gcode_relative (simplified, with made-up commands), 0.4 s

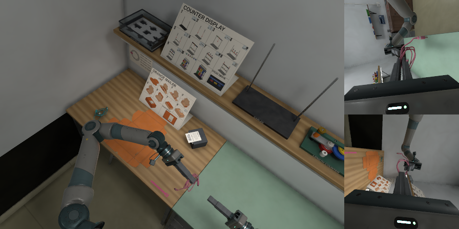R 532 -127 1222, 1 100 0, 1 0 100, 0. L 534 -7 1254, 0 -93 -38, 0 38 -93, 6. Base. Camera 125 -74 2308, 49 30 -82, 64 -76 11

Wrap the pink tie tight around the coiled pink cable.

T1 G91 G1 X-35.7 Y22.1 Z-54.1 A-3.3 B0.3 C-3.9 S49.6
T2 G91 G1 X-2.0 Y11.6 Z-62.7 A17.0 B0.2 C0.0 S0.0
